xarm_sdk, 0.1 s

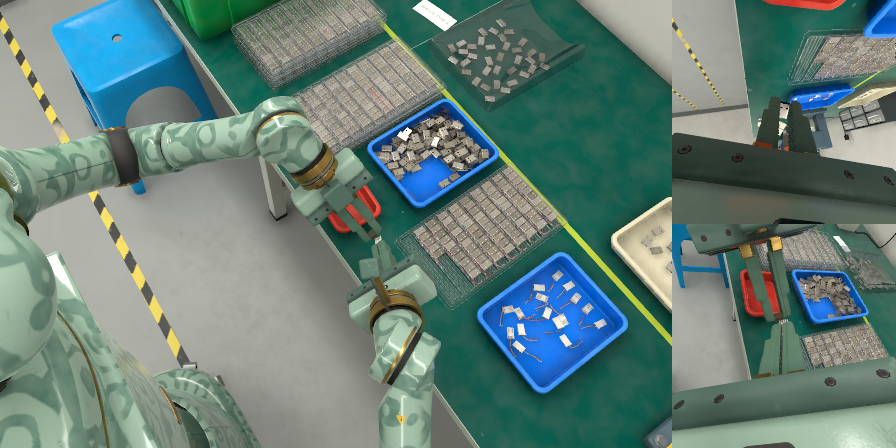R 522 11 131, 43 74 -51, 85 -14 50, 0. L 533 59 110, 28 -66 -70, 94 3 35, 11. Camera 285 -210 915, 24 34 -91, 83 -55 1
right.set_servo_cartesian([522.5, 11.4, 131.0, 135.8, -44.2, 114.6])
right.set_gripper_position(4)
left.set_servo_cartesian([533.4, 58.7, 110.5, 153.2, 38.7, 74.2])
left.set_gripper_position(85)

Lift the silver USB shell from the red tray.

right.set_servo_cartesian([521.9, 15.1, 128.8, 135.8, -44.1, 114.6])
right.set_gripper_position(0)
left.set_servo_cartesian([533.5, 59.0, 110.6, 153.2, 38.6, 74.1])
left.set_gripper_position(0)
